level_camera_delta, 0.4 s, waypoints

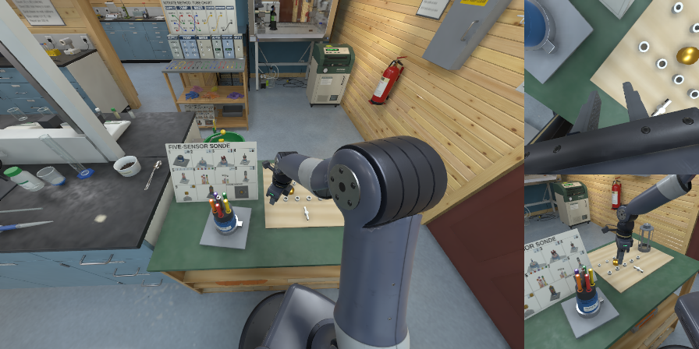R 53 606 404, -12 99 7, 53 0 85, 34. Base. Head 33 49. Camera 774, 0 75 66, 100 0 0

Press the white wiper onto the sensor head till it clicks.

R590550510495554494501 B500500499 E499500
